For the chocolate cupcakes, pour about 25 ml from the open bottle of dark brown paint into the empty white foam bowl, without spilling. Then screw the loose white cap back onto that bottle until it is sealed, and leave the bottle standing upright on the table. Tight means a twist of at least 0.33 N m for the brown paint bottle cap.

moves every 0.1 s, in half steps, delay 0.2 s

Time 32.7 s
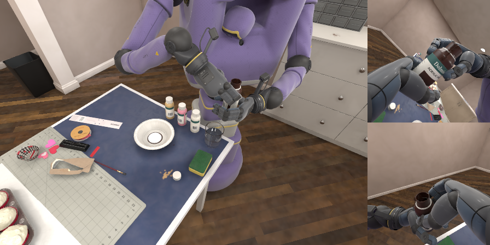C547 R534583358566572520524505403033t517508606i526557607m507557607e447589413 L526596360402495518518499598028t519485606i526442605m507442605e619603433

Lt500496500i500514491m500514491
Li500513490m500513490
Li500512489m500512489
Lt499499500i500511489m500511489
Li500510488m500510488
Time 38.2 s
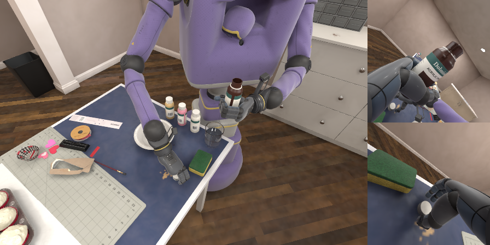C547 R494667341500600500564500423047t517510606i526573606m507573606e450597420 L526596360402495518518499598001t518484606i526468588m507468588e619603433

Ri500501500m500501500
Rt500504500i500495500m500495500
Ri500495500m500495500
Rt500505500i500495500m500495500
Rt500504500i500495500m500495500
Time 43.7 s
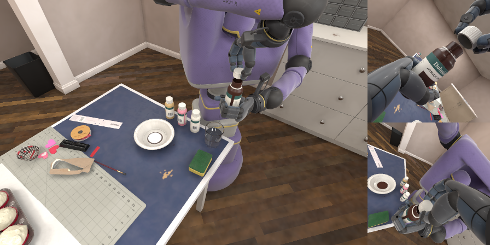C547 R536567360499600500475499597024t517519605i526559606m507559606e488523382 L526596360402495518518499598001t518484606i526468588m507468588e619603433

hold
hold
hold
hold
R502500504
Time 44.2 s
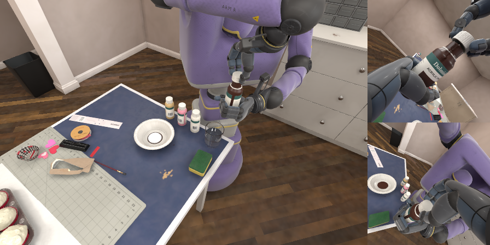C547 R535569360499600501475499597024t517519605i526559606m507559606e488524382 L526596360402495518518500598001t518484606i526468588m507468588e619603433

R502502504
R500504504
R500504504
R501506503
R501506503
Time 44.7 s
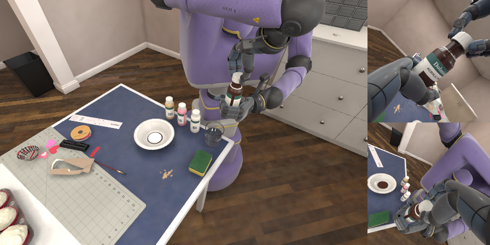C547 R535570360499600501475499597024t517519605i526559606m507559606e488524382 L526596360402495518518499598001t518484606i526468588m507468588e619603433

hold
hold
hold
hold
R501498503
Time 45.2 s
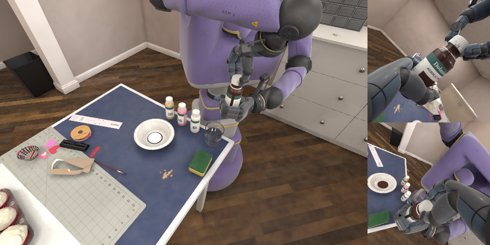C547 R535571360499600501475499597024t517519605i526559606m507559606e488525382 L526596360402495518518499598001t518484606i526468588m507468588e619603433

hold
hold
hold
hold
hold
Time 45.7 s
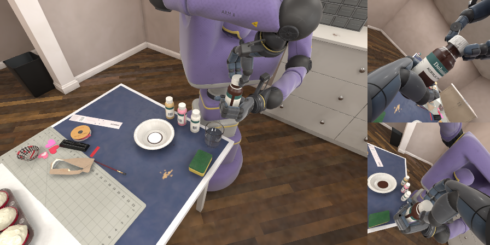C547 R535571360499600501475499597024t517519605i526559606m507559606e488525382 L526596360402495518518499598001t518484606i526468588m507468588e619603433

hold
R500504504
R500508504500508500500t503526492i500482493m500490497
R501506503497542501500t504530489i500479491m500488496e481502500 L502498501500496500500
R500502500497580501500t504532488i500478490m500487496 L500496500502492501500
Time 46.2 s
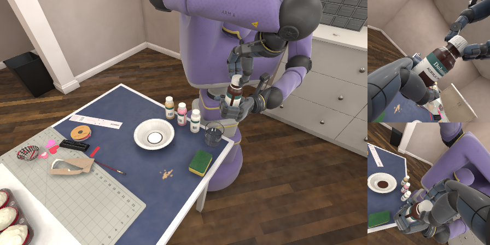C547 R535572360499600501475499597024t517519605i526559606m507559606e488525382 L526596360402495518518499598001t518484606i526468588m507468588e619603433

R497500501498598499500e432498507 L497494501501488498500e501500498
R498500503498602499500 L498496499501488498500e509496496
R499498502498602499500 L500494500500488500500
R499498502498602499500e416488525 L503496499500490500500
R499500502498602499500 L500496500500490500500e525478475
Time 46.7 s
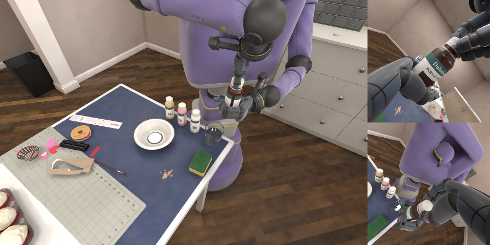C547 R535573360498600500541501591023t517519606i526558606m507558606e474524383 L526596359401495511511499599001t517484606i526467588m507467588e620603434

R499500502498600499500 L502496501498490499500
R499500502498596499500e442468537 L501494503500490500500e537450452
R501500503500592500500 L502498501500490500500e539436442
R501498503500582500500 L508498498500490500500e526448455
R501500503498572499500 L507498500501492498500e511474479
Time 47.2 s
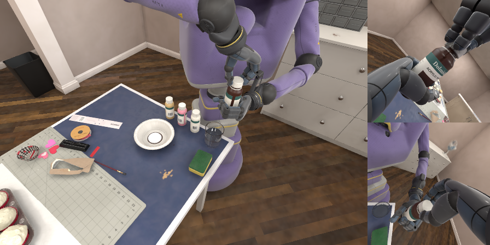C547 R535573360499600500598501522023t517520606i526558606m507558606e454519392 L525596359400495502502499600000t518483606i526467589m507467589e627597427

R501498503498566499500 L504498500499492497500e504488490
R502498504500558500500 L502498501498492499500
R502498504500550500500 L502496501500494500500
R502498504499544502500 L503496502500496500500
R501498503499542502500e558436524 L503496502500496500500
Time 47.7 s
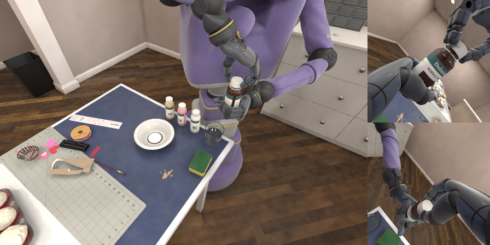C547 R535573360499600500591501458023t517520606i526558606m507558606e453501401 L526596358400495494494499600000t518483606i526467589m507467589e630589420

R501500503502542501500e543460515 L503496502500494500500
R500500504500544500500e521484504 L502496501
R501500503500548500500e507504493 L500496500500496500500
R501498503500550500500e498518485 L502496501500494500500
R501498503500552500500e498524477 L502496501500494500500
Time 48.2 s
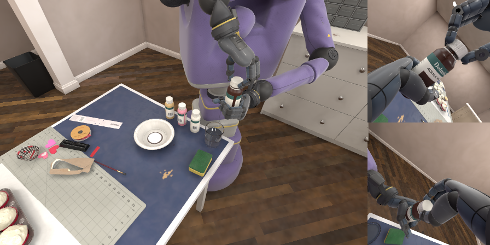C547 R535573360498600500567501426023t517520606i526558606m507558606e464488406 L527596357401495490491498600000t518483606i526467589m507467589e630588420

R501498503498564499500 L503496499500492500500
R501500503498584499500e543512473 L503498499500490500500
R502500504500598500500e552524462 L503498502500490500500
R502500504500602500500 L502498501500490500500
R500498504500602500500 L501496498500490500500
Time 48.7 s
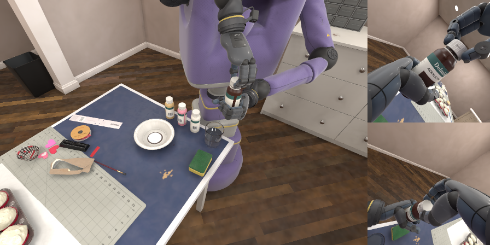C547 R535573360499600500516500401023t517520606i526558606m507558606e468491401 L527596356401496484484498599000t517483606i526467589m507467589e630588419

R500498504497602501500 L502496501500490500500
R501498506497602501500e562538468 L502496501500488500500
R501500503500602500500e549554463 L503498499500488500500
R497500501500602500500 L501498498500488500500
R498498503499602502500 L504496498502488501500
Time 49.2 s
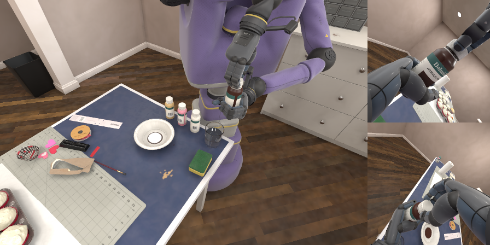C547 R535573360499600500430499429023t516520606i526558606m507558606e487496394 L527596356403495474474499597000t517482606i526468587m507468587e628589420

R501498506499576502500
R500498504500536500500t512532488
L500498500500498500500
Rt516532488
hold
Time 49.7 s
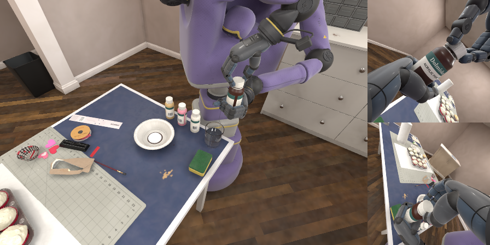C547 R535573360498600501400498492021t508521605i526557606m507558606e496503390 L528596355405495468468498595000t519479606i526470586m507470586e627590420

Rt517532488 L504498498502490501500
L505496496502478501500
Rt518532487 L505496496502478501500
hold
Rt519533487
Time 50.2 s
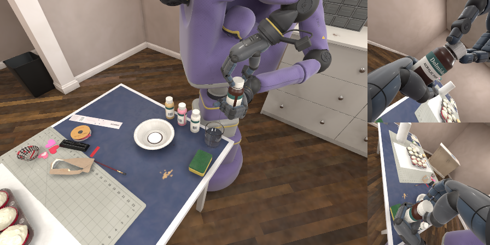C547 R535573360498600501400499492021t509521605i526557606m507557606e496503390 L528596355408495462462499592000t519479606i526470586m507470586e625591421

hold
Rt520533487
L503498499502490501500
Rt521533486 L504496498502480501500
L504496498500480500500
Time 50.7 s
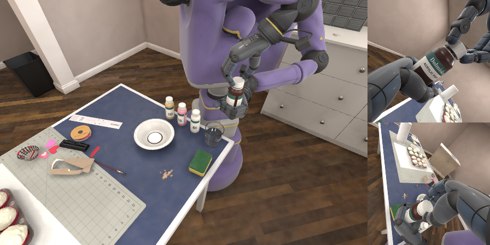C547 R535573360499600501400499492021t509520605i526557606m507557606e496503390 L528596354409495458458499591000t519479606i526470586m507470586e624592421

L504498498500488500500
L503498499
L503498499502496501500
L502496501
hold
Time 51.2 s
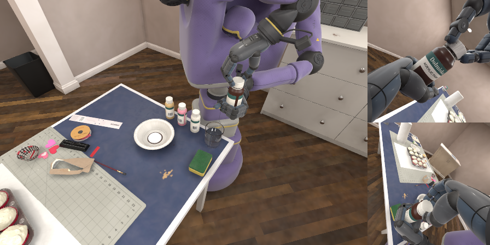C547 R535573360499600501400499491021t510520605i526557606m507557606e496503390 L529596353414495449449499586000t519478606i526470586m507470586e621593422

hold
L504496498502484501500e484500499
L505496496502476501500
L504498498502480501500
hold
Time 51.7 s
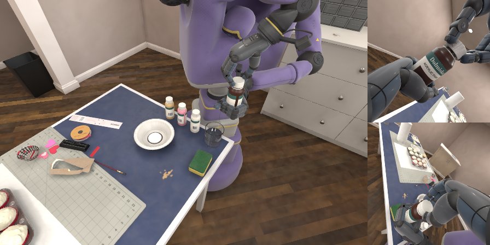C547 R535573360499600501400499491021t510520605i526557606m507557606e496503390 L529596353416496446446499584000t519478606i526470586m507470586e620593422

hold
L507496497502484501500
L508496495502472501500
R498498503 L506496499502478501500
hold
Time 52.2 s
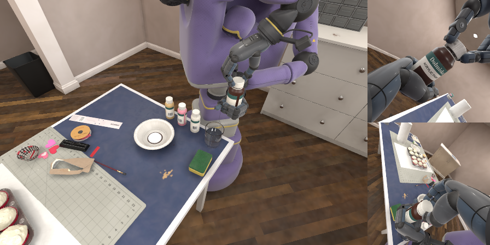C547 R535573360499600501400499491021t510520605i526557606m507557606e496503390 L530596352422496438438498578000t519478606i526470586m507470586e616594423

hold
Lt499504500i500505493m500505494
Lt500501500i500502498m500502498
Li500499500m500499500
Lt501500500i500497501m500497501
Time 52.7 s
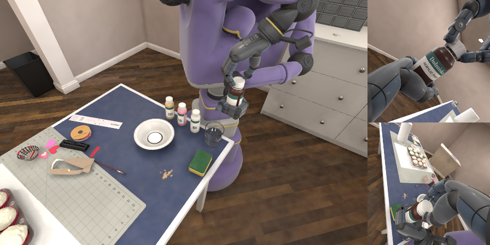C547 R535573360499600501400499491021t509520605i526557606m507557606e496503390 L530596352427496432432498573000t519480606i526471586m507471586e613595424

L502496501500496500500t500502500i500496501m500496501
Lt499513499i500476512m500479511
Lt499527498i500456515m500456516
Rt511534486 Lt499528498i500447512m500448513
Lt499513499i500466505m500467506
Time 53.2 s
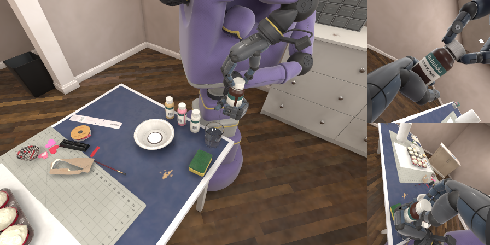C547 R535573360499600501400499492024t520518606i526558606m507558606e496503390 L531596351428496431430498572008t519486606i526462592m507462592e613595424

Rt500533487 Lt499501500i500485501
Rt497534488 Li500498501m500498501
hold
R497498498t496533488
R478498482498496499500 L502498504t500499501
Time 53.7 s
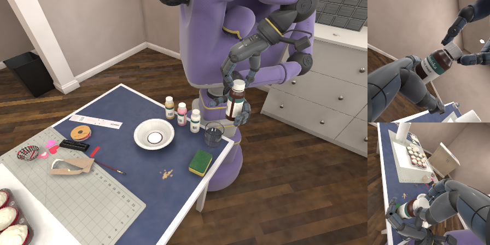C547 R535574360499600501400499493024t530518605i526558607m507558606e496503390 L531596352429496430430498572077t517507605i526414606m507414606e613596424

R455500462498492499500 L506498509
R427514454498488499500 L512498515
R410532455499486497500t501534487 L518498521i500499500m500499500
R402546464500486500500e427518497 L525498525
R401556473500488500500e422532496 L527496529
